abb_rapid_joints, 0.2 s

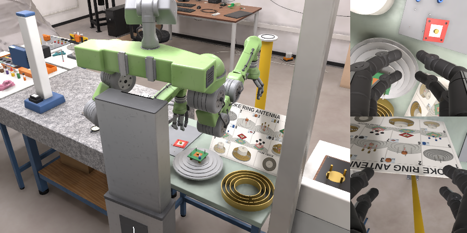R joints 2 24 83 10 109 160 17, 590 -214 345, 0 0 -100, 0 100 0, 100, tips 18 -58 146, 18 58 147, -18 58 147, -18 -58 147. L joints -22 -39 87 66 63 -151 -86, 392 70 182, -1 0 -100, 99 15 -1, 20, tips 18 18 147, 18 -18 146, -18 -18 146, -18 18 146. Torso joints 833. Base. Camera -971 -641 1139, 76 41 -50, 47 -88 -2
T_ROB_R: MoveAbsJ [1.8,24.4,82.5,10.2,109.0,160.4,17.3], vmax, fine, tool0;
T_ROB_R: g_MoveTo 100.0;
T_ROB_R: Set_thumb [18.4,-58.1,146.4];
T_ROB_R: Set_index [18.4,57.9,146.9];
T_ROB_R: Set_middle [-18.4,57.9,146.9];
T_ROB_R: Set_ring [-18.4,-57.9,146.9];
T_ROB_L: MoveAbsJ [-22.1,-39.5,87.4,66.0,63.2,-151.2,-86.0], vmax, fine, tool0;
T_ROB_L: g_MoveTo 19.9;
T_ROB_L: Set_thumb [18.1,18.1,146.5];
T_ROB_L: Set_index [18.4,-17.8,146.5];
T_ROB_L: Set_middle [-18.4,-18.0,146.5];
T_ROB_L: Set_ring [-18.4,18.3,146.3];
Set_torso [833.4];
Set_base [0.0,0.0,0.0];

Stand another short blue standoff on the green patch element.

T_ROB_R: MoveAbsJ [1.8,24.5,82.5,10.2,109.0,160.4,17.3], vmax, fine, tool0;
T_ROB_R: g_MoveTo 100.4;
T_ROB_R: Set_thumb [18.4,-58.3,147.1];
T_ROB_R: Set_index [18.4,58.2,146.9];
T_ROB_R: Set_middle [-18.4,58.2,146.9];
T_ROB_R: Set_ring [-18.4,-57.5,146.9];
T_ROB_L: MoveAbsJ [-14.1,-34.9,82.3,64.5,58.6,-146.0,-84.0], vmax, fine, tool0;
T_ROB_L: g_MoveTo 20.6;
T_ROB_L: Set_thumb [18.1,18.2,146.5];
T_ROB_L: Set_index [18.4,-17.9,146.8];
T_ROB_L: Set_middle [-18.4,-17.6,146.4];
T_ROB_L: Set_ring [-18.4,17.5,146.2];
